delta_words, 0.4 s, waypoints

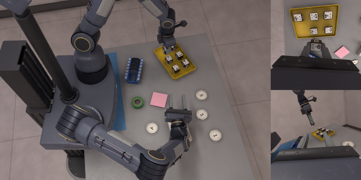R 109 1172 604, 2 -1 100, 97 25 -2, 48. L 75 1177 883, 0 100 1, 32 0 -95, 34. Base. Camera 1326, -6 87 48, 100 7 0

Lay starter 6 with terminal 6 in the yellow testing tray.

R right 0 tipnear 1 L left 10 down 55 away 68 ccw 7 close 16 B500500500
